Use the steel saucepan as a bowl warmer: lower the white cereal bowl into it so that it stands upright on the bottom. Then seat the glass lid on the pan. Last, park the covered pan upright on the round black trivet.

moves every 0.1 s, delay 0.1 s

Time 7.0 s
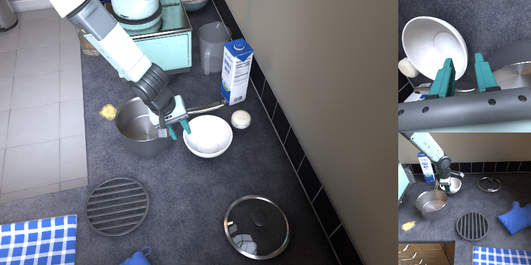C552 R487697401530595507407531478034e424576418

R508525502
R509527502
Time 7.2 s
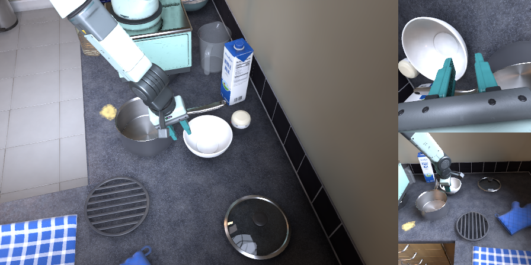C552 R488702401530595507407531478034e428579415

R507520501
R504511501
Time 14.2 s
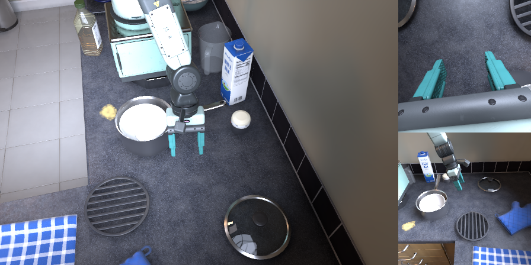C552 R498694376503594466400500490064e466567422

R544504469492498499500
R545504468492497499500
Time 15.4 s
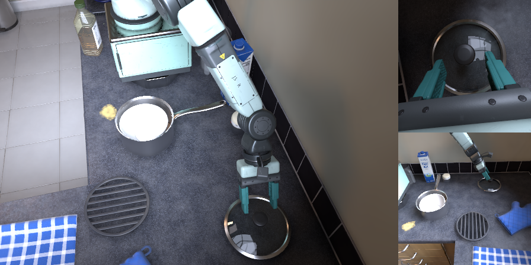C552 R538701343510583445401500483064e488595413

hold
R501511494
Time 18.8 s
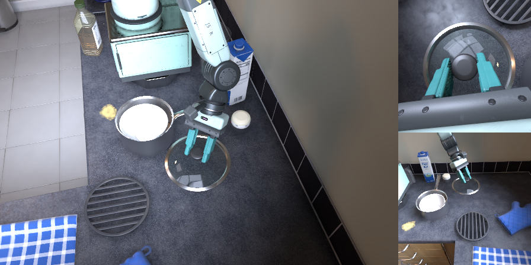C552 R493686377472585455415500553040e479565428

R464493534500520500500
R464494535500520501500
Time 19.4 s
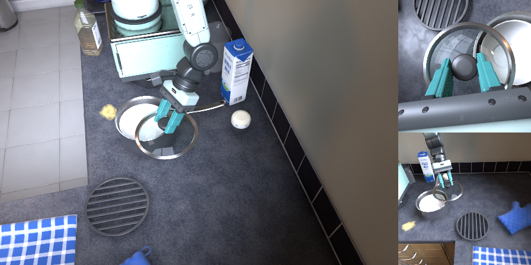C552 R471683400455584470446500584040e475557435

R467496535500520501500
R471497532500518501500
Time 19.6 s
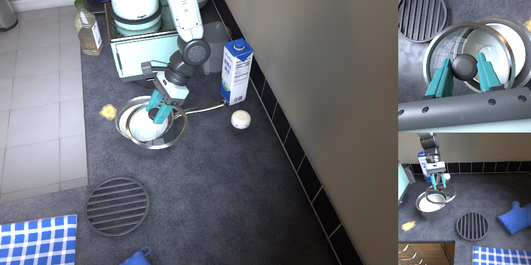C552 R464682407450584477459500591040e473555437

R477497526500514501500
R484498518500509501500
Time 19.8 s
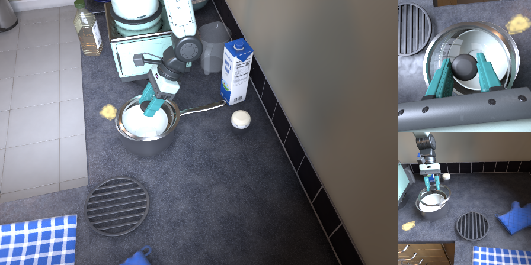C552 R459681413448583483469500595040e472554438

R492499509500505501500
hold
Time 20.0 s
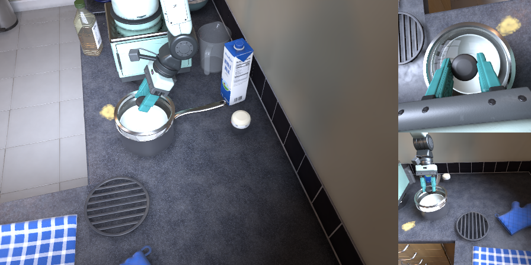C552 R457681416446583485473500596040e472554438

R500499500
hold
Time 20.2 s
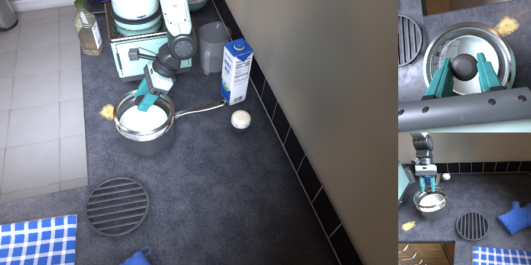C552 R457681416446583485473500596040e472554438

R500501500
R500508499e501507491
R499515499
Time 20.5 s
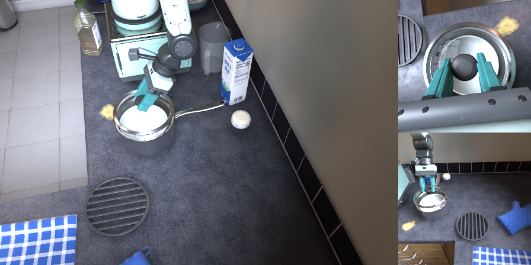C552 R457682416446583485473500596040e472555437

R499516500
R500513500
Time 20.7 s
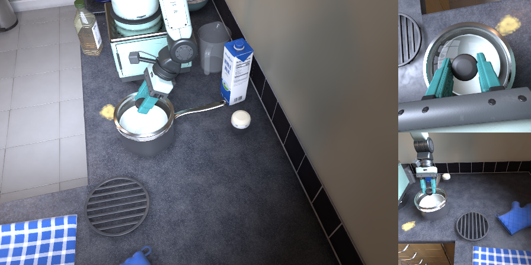C552 R456686415446583485473500596040e473558434

R500507500
hold
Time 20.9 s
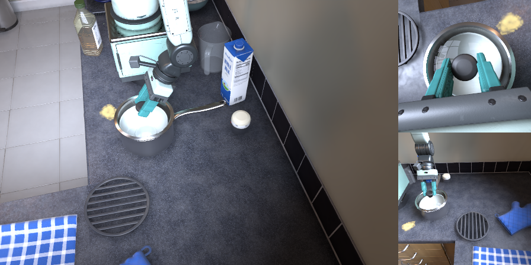C552 R456688415446583485473500596040e474560432

hold
R500501501500500500520
hold
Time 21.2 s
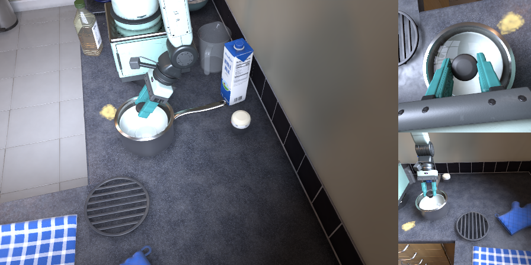C552 R456688415446583485473500596040e474560432

hold
hold
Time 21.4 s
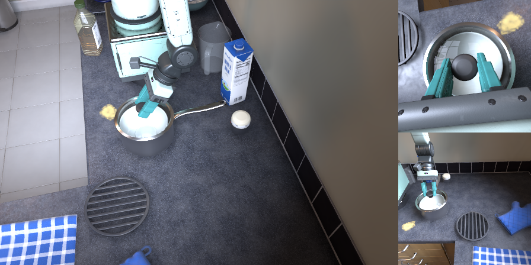C552 R456689416446583485473500596060e474560432

hold
hold
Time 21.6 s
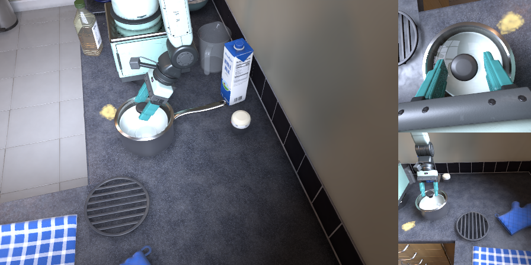C552 R456689416446583485473500596060e475560432

R507499501
R519496504500501499500
R533497508501501498500
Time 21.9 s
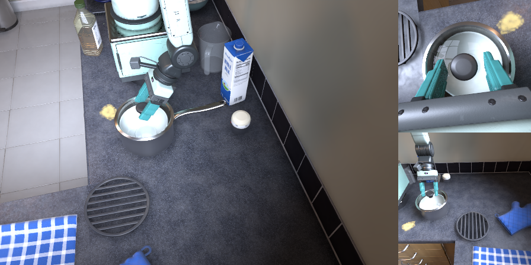C552 R458688416446583485473500596060e476559433

R544501511501502497500
R550507512501502496486
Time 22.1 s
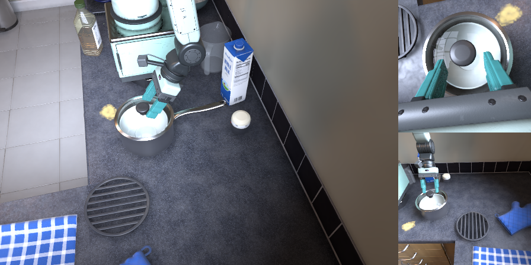C552 R466688418448584486474500597060e479560434

R549512512501503496500
R540517509
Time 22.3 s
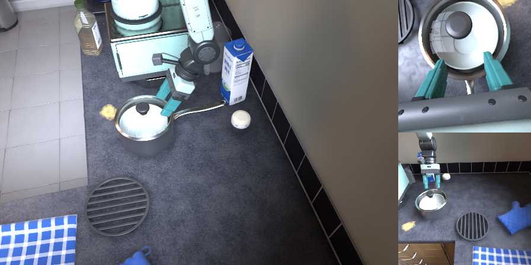C552 R477690420450586487476500597060e484562434

R524519506
R512515503500500499500
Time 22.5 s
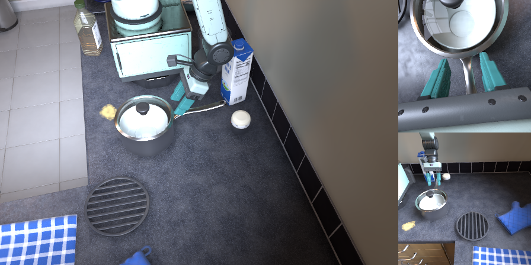C552 R486694422450586488477500597046e488567432

R504508501
hold
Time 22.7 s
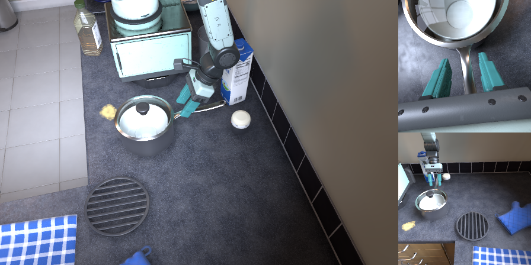C552 R487696423451586488477500597046e490568432

hold
hold
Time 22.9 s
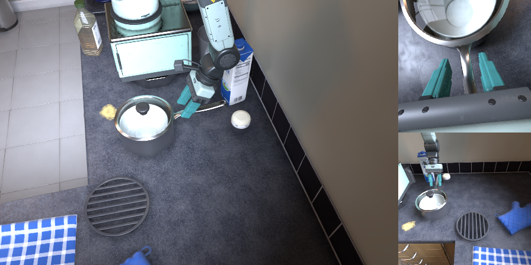C552 R487696423451587488477500597046e490568432

R496512499
R491525498
R489531498
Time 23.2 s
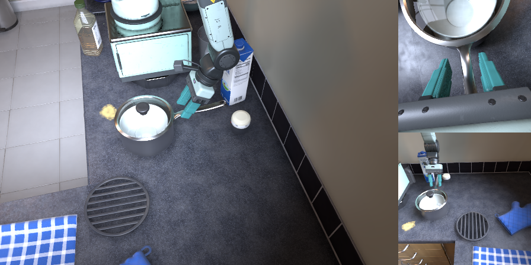C552 R485700422451587488477500597046e492572429

R489528498500499500500e508523487
R490523498
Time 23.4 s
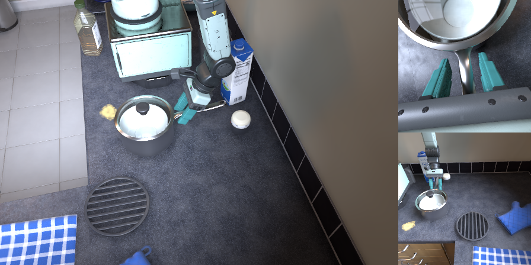C552 R483706422451586488477500597046e494577427

R493517499
R496509499
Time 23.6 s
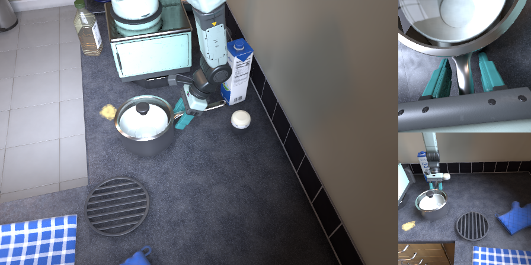C552 R481712422451586488476500597046e495581425

hold
hold
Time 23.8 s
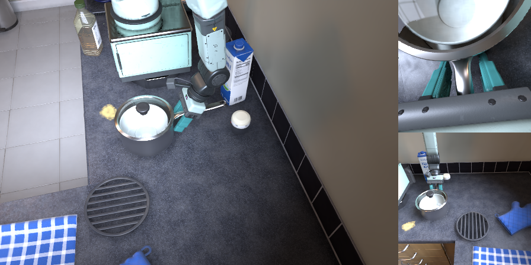C552 R481712422452587488476500597046e495581425

R499501500500500501460
R499501500500500501460
R499501500500500501460
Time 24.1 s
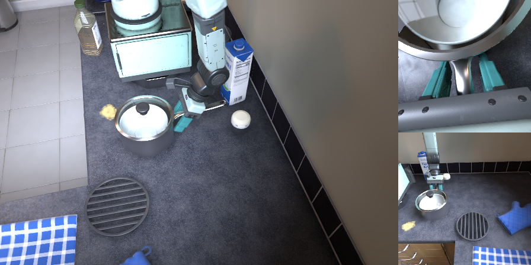C552 R481712422452587488476500597046e495581425

hold
R499501500500500501468
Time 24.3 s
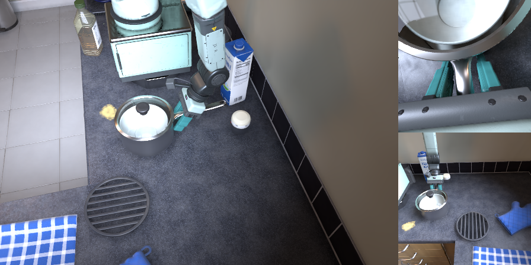C552 R481712422452587488476500597025e495581425

hold
hold
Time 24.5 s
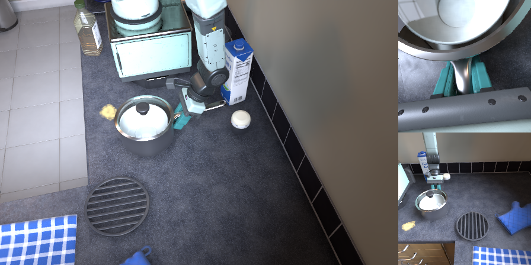C552 R481712422452587488476500597024e495581425

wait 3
R499487499
R498474497
R492465487499495502500
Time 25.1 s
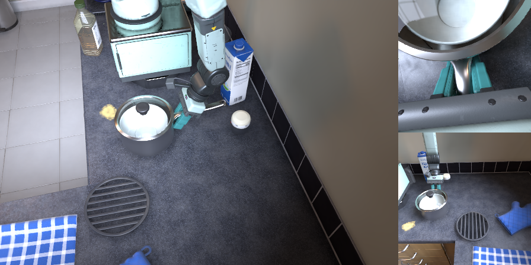C552 R481710421454588489476500597024e491576426

R487463476499490504500
R481475464498485504500
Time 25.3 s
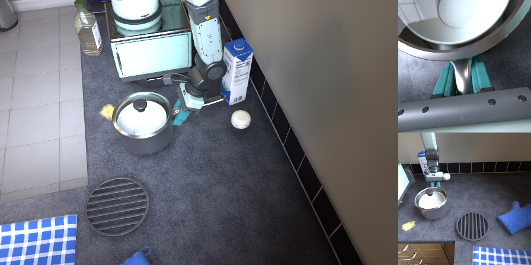C552 R479703418456589486471500596024e486569428

R478491457498483504500
R477499453498482504500
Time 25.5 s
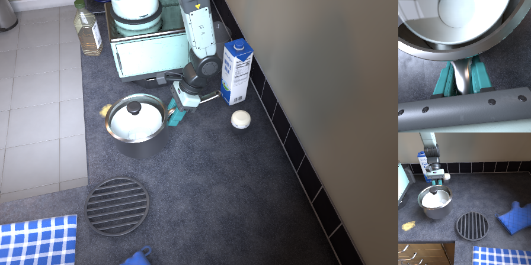C552 R475699410458589481459500591024e482568427

R476499452498482505500
R477499452497482505500
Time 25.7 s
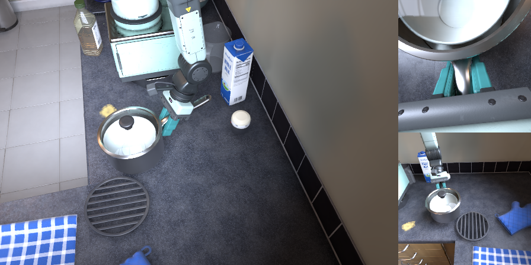C552 R469700398462589474443500582024e478568425

R477499452497482504500
R478498454496483504500
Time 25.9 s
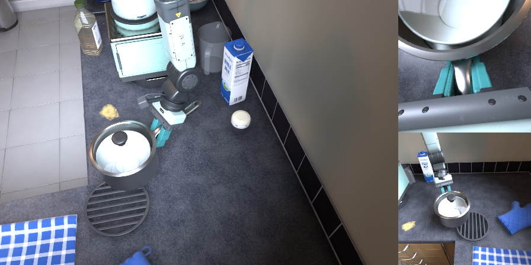C552 R465701390465589470434500576024e474570422

R479498456496484504500
R484497466496488503500
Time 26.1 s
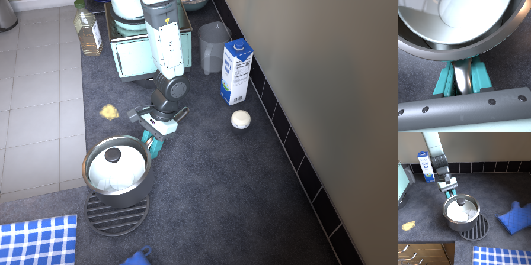C552 R459702379471589464423500564024e469571420

R489496475496492503500
R495496487496496503500
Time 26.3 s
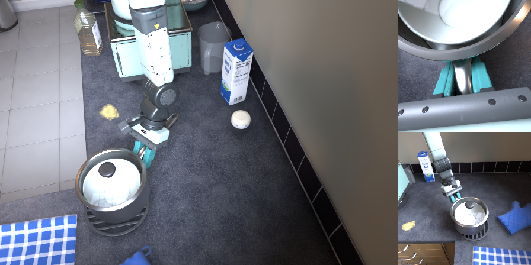C552 R457702375473589463419500559024e467572419

hold
hold
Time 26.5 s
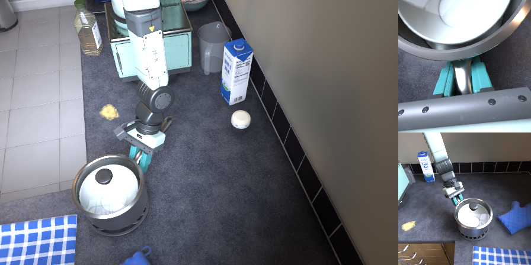C552 R456702373474588462418500557024e466572418

R500495498496501503500
R500495498495501504500
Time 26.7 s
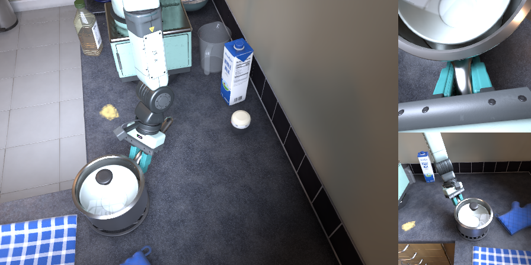C552 R456702373473588461418500557024e467572419

R500495499495500504500
hold
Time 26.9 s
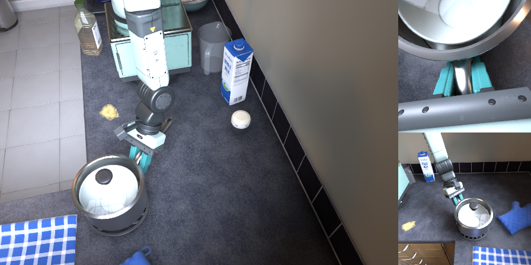C552 R456702373472587460418500558024e467572418

R500496499
hold
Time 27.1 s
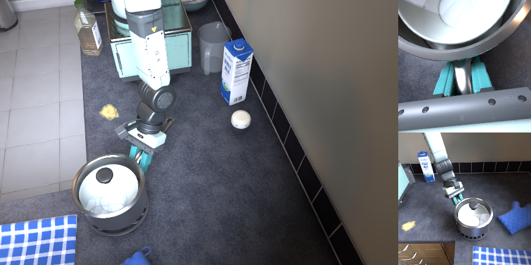C552 R456702373472587460418500557024e467572418

R500496499496500503500
R500500499
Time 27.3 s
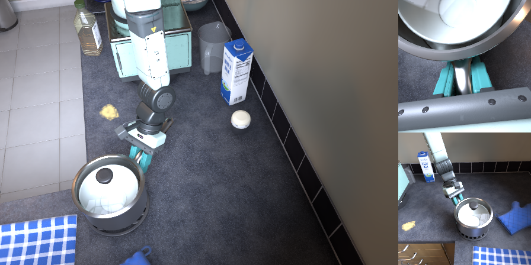C552 R456702372472587460418500557024e467572418

R501507499
R500511499
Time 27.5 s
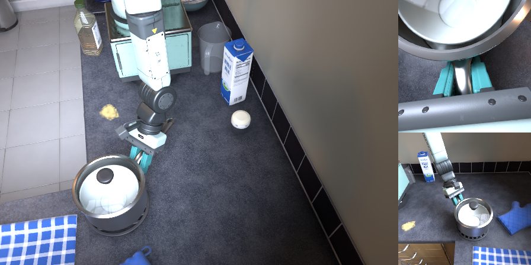C552 R457705372471587459418500557024e467574417

R500510500
R499505499
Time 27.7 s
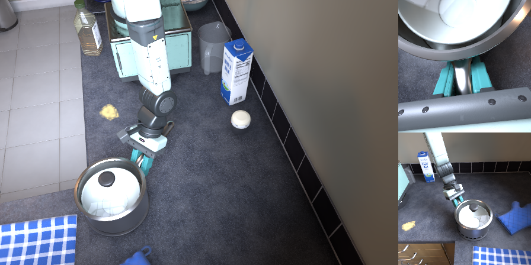C552 R456707372472587460418500557024e467577415

R500500499
hold
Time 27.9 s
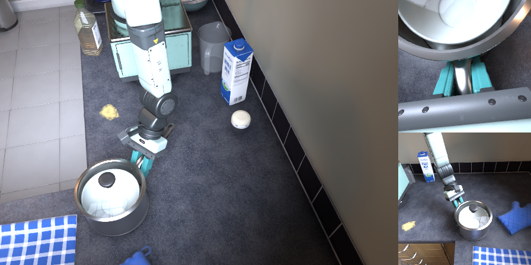C552 R456708372471586459418500557024e467578415

hold
R500502499500500499521
hold
